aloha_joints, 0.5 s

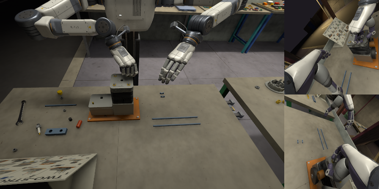R joints 73 38 -82 121 54 -65 41, 467 -22 217, 0 0 -100, 71 70 0, 8, tips 20 30 106, 18 64 108, 6 43 74, -10 40 66, -21 39 60. L joints 103 59 -110 114 81 -33 15, 544 156 274, 12 -13 -98, -69 70 -18, 96, tips 15 19 119, 21 -112 121, 4 -112 122, -12 -113 118, -28 -111 98. Torso joints 730. Base. Camera 992 -20 626, -69 10 -72, 9 99 5
[1.799, 1.022, -1.927, 1.991, 1.415, -0.569, 0.270, 1.00, 0.015, 0.019, 0.119, 0.021, -0.112, 0.121, 0.004, -0.112, 0.122, -0.012, -0.113, 0.118, -0.028, -0.111, 0.098, 1.274, 0.670, -1.437, 2.114, 0.934, -1.132, 0.721, 0.08, 0.020, 0.030, 0.106, 0.018, 0.064, 0.108, 0.006, 0.043, 0.074, -0.010, 0.040, 0.066, -0.021, 0.039, 0.060, 0.730, 0.000, 0.000, 0.000]

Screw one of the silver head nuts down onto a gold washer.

[1.799, 1.025, -1.927, 1.993, 1.417, -0.568, 0.267, 1.00, 0.015, 0.019, 0.119, 0.021, -0.112, 0.121, 0.004, -0.112, 0.122, -0.012, -0.113, 0.118, -0.028, -0.110, 0.098, 1.282, 0.676, -1.425, 2.043, 0.981, -1.100, 0.645, 0.08, 0.018, 0.030, 0.107, 0.018, 0.063, 0.107, 0.006, 0.043, 0.074, -0.010, 0.040, 0.065, -0.021, 0.039, 0.059, 0.730, 0.000, 0.000, -0.001]
